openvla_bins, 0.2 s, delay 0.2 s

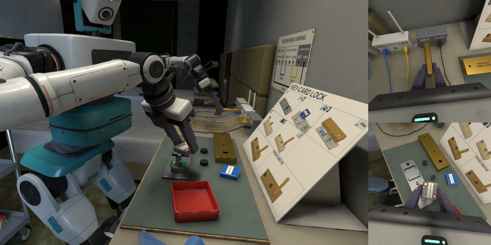R 5 65 609, 32 69 65, 76 22 -61, 50. L 176 -65 1033, 54 82 20, -9 29 -95, 21. Base. Camera 344, 4 -95 -30

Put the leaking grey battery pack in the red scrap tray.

131 134 107 127 155 137 81 128 128 128 128 128 128 23 128 128 128
